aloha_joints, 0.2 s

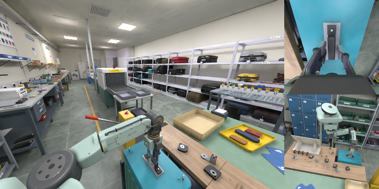R joints -93 100 80 112 -104 -95 89, 590 257 45, 0 0 -100, -94 34 0, 33. Torso joints 619. Base. Head 37 17. Camera 230 57 535, 76 58 -29, 61 -80 0
[-1.620, 1.752, 1.389, 1.960, -1.810, -1.663, 1.555, 0.27, 0.619, 0.000, 0.000, 0.000, 0.650, 0.293]

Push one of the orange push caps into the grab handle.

[-1.606, 1.785, 1.336, 1.968, -1.862, -1.695, 1.517, 0.30, 0.619, 0.000, 0.000, 0.000, 0.650, 0.293]
